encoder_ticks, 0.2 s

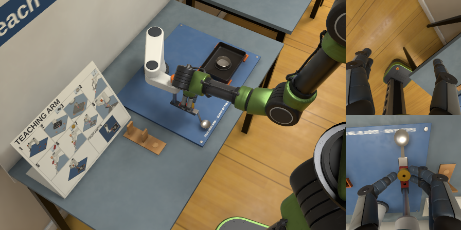R joints 9 4 79 -39 -85 -86, 466 -351 897, -1 2 -100, 16 99 2, 24, tips 0 -22 144, 12 20 146, -12 20 146. L joints 32 15 75 46 -86 85, 550 404 958, 14 -3 -99, 51 -85 10, 126, tips 0 75 145, 12 -74 147, -12 -74 147. Torso joints 827. Base. Camera 248 507 2092, 18 -54 -82, -94 -33 1
2154,2098,2949,1602,1078,1067,24,0,-22,144,12,20,146,-12,20,146,2412,2213,2898,2573,1072,3012,126,0,75,145,12,-74,147,-12,-74,147,827,0,0,2048

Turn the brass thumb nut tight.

2170,2029,3026,1639,1310,760,25,0,-21,144,12,21,146,-12,21,146,2412,2214,2898,2573,1073,3012,126,0,75,145,12,-74,147,-12,-74,147,827,0,0,2048
